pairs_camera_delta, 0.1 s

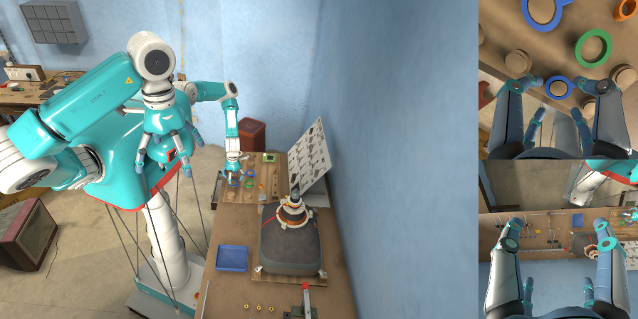R -146 -10 628, 2 77 64, 80 -39 46, 126, tips 0 -73 123, 72 0 123, 0 72 123, -72 0 123. L -31 94 1510, 0 77 64, 96 17 -22, 64, tips 0 38 123, 39 0 123, 0 -38 123, -38 0 123. Base. Camera 1806, -1 -77 -63

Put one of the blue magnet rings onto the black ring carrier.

R: position x=+0 y=+0 z=+0 | L: position x=+1 y=+1 z=+0 rotation rx=-0.1 ry=+0.0 rz=+0.0 grip=+1 index index_x=+0 index_y=+0 index_z=+0
